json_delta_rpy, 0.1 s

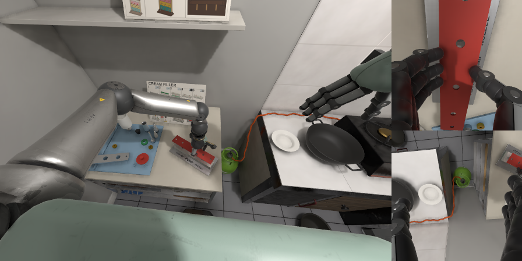R 409 -344 1360, 0 0 -100, 0 100 0, 126, tips 0 -75 145, 23 74 147, 0 74 147, -23 74 147. L 491 28 930, 1 0 -100, -89 46 -1, 34, tips 0 26 144, 23 -26 146, 0 -26 146, -23 -26 146. Base. Camera 129 5 1609, 60 6 -80, 10 -99 0

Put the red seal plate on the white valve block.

{"left": {"position": {"x": -0.1, "y": -0.5, "z": -2.1}, "rotation": {"roll": -0.1, "pitch": 0.0, "yaw": 0.2}, "grip": 0.15}}
